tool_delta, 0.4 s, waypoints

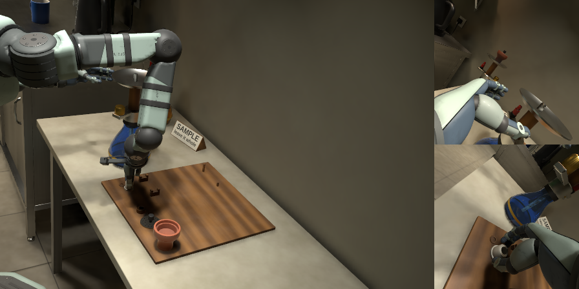R -141 801 1212, 0 100 0, -12 0 99, 31, tips 13 18 104, 20 61 105, 5 62 105, -8 34 55. L -266 564 1418, 97 1 -24, -24 0 -97, 76, tips 12 5 104, 18 -83 105, 3 -84 105, -10 -83 102. Base. Camera 834, 7 46 88, 99 -15 0

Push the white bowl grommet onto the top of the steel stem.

R500500504500500500487t500506500i500492500m500492500r500500499 L500500500t500500500i500499500m500500500r500500500 B500500500
